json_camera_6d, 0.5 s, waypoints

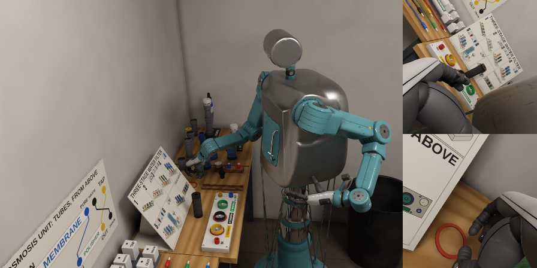R -37 230 1800, 8 90 43, -85 -16 50, 11, tips 18 28 106, 18 63 108, 6 43 74. L 396 205 1363, -39 -39 84, 84 -53 14, 96, tips 15 12 123, 21 -106 124, 4 -106 125. Base. Camera 1017, -9 -90 -42
{"right": {"position": [-0.037, 0.230, 1.800], "rotation": [-0.517, 0.406, -0.754, -0.852, -0.157, 0.499], "gripper": 0.011, "thumb": [0.018, 0.028, 0.106], "index": [0.018, 0.063, 0.108], "middle": [0.006, 0.043, 0.074]}, "left": {"position": [0.396, 0.205, 1.363], "rotation": [-0.390, -0.754, -0.529, 0.836, -0.531, 0.141], "gripper": 0.096, "thumb": [0.015, 0.012, 0.123], "index": [0.021, -0.106, 0.124], "middle": [0.004, -0.106, 0.125]}, "base": [0.000, 0.000, 0.000]}

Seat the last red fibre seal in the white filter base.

{"right": {"position": [-0.031, 0.227, 1.807], "rotation": [-0.129, 0.432, -0.893, -0.987, 0.030, 0.157], "gripper": 0.008, "thumb": [0.017, 0.031, 0.106], "index": [0.018, 0.063, 0.107], "middle": [0.006, 0.044, 0.074]}, "left": {"position": [0.396, 0.205, 1.363], "rotation": [-0.389, -0.754, -0.529, 0.836, -0.531, 0.141], "gripper": 0.096, "thumb": [0.015, 0.012, 0.123], "index": [0.021, -0.106, 0.124], "middle": [0.004, -0.106, 0.125]}, "base": [0.000, 0.000, 0.000]}
